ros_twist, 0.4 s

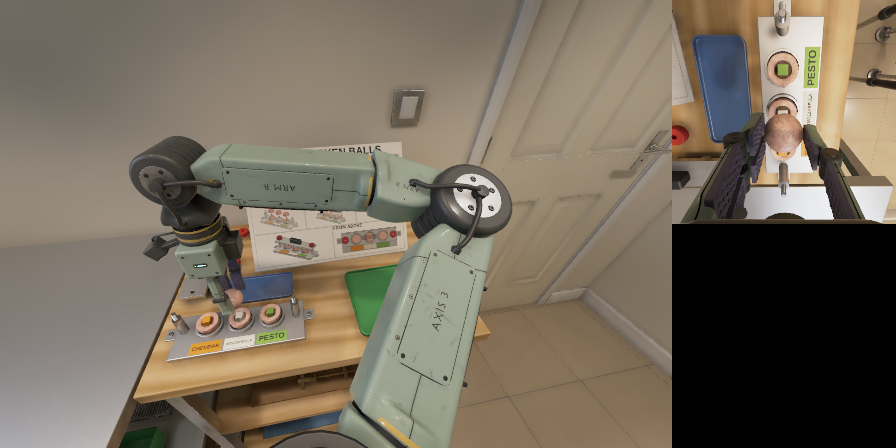R 547 134 105, -1 0 -100, -100 1 1, 40. Base. Camera 242 -15 476, 79 -13 -60, -17 -99 0

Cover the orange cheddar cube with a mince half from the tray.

twist: {linear: {x: 0.002, y: 0.134, z: -0.095}, angular: {x: 0.00, y: 0.00, z: 0.00}}
gripper: {position: 0.039}
cmd_vel: {linear: {x: 0.000, y: 0.000}, angular: {z: 0.000}}
